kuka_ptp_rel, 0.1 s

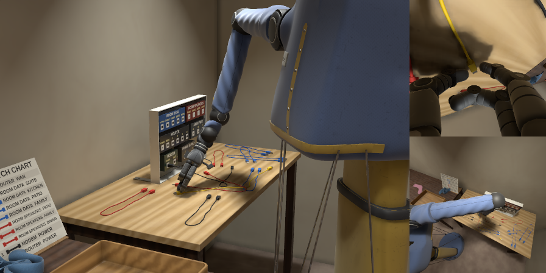R joints 0 96 -73 105 18 10 17, 396 -664 855, 54 34 -77, 8 89 44, 0, tips 0 -29 171, 15 12 178, -15 -25 119. Torso joints 916. Base. Camera 657 1393 1573, -17 -96 -23, -98 18 0

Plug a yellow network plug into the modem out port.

PTP_REL {A1 0.01, A2 -0.39, A3 0.07, A4 -0.31, A5 -0.13, A6 -0.03, A7 -0.11}
